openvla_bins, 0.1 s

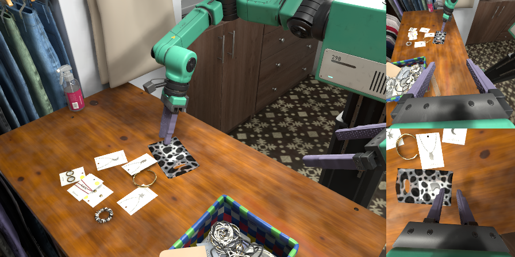R -83 24 944, -23 89 40, -44 -46 77, 30. L 226 31 539, -43 10 90, 78 -46 43, 80. Camera 602, -2 -80 -60

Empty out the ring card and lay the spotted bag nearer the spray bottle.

128 129 128 127 128 128 91 128 128 128 128 128 128 255
